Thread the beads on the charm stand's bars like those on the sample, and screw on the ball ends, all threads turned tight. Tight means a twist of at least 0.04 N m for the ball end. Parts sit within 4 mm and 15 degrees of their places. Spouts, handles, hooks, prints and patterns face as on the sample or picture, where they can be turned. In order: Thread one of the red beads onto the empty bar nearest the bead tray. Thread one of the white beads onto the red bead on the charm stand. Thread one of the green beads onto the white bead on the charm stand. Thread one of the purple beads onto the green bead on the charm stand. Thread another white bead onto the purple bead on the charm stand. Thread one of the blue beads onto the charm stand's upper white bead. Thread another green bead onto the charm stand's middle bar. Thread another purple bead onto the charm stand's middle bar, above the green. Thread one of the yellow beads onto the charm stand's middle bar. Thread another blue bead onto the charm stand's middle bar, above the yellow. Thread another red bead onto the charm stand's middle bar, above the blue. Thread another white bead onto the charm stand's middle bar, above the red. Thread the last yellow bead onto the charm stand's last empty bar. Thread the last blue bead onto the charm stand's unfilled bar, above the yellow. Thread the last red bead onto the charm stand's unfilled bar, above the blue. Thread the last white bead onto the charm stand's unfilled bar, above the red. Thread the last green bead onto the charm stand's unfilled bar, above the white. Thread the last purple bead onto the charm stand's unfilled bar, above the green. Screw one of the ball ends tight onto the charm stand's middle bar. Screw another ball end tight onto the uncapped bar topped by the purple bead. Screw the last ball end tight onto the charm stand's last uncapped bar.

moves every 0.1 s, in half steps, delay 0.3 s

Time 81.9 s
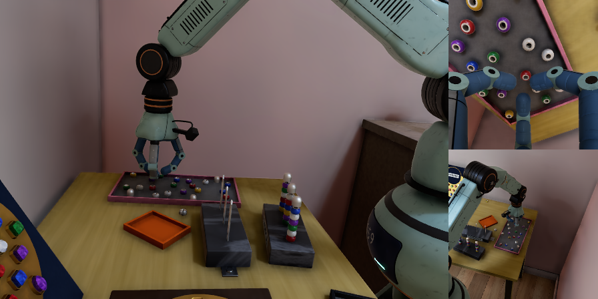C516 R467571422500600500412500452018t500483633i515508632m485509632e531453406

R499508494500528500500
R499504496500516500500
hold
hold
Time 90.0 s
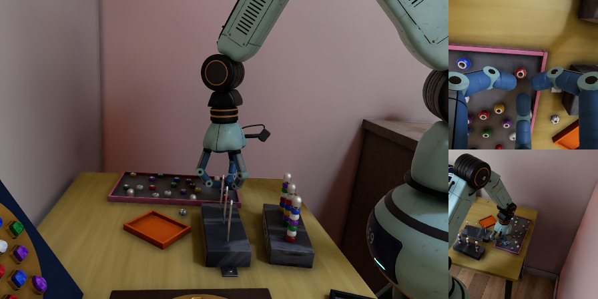C516 R507573418510599494464498407018t500483633i515508632m485509633e545438406

R506524509501516498500
R503526505502514500500
R500520502
R500512500
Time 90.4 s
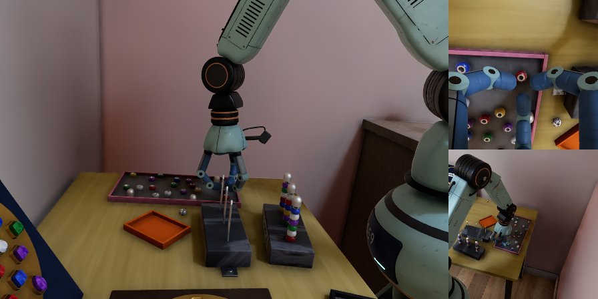C516 R508576419511599494459499409018t500483633i515508632m485509633e544440407

hold
hold
Rt500505500i496498500m504497500
hold
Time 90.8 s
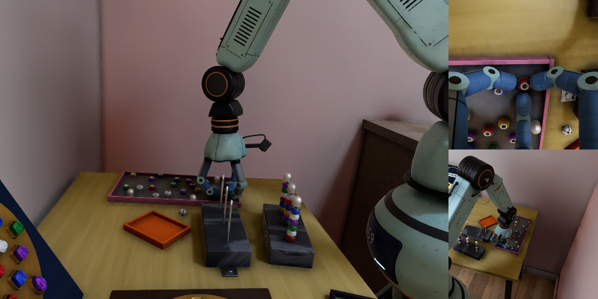C516 R508579419511599494456499410018t500483633i515508632m485509633e542442408

Rt500505500i496498500m505497500
Rt500505500i496498500m505497500
Rt500505500i496497500m505497500
Rt500500499i499499499m502499498
Rt500500498i498499498
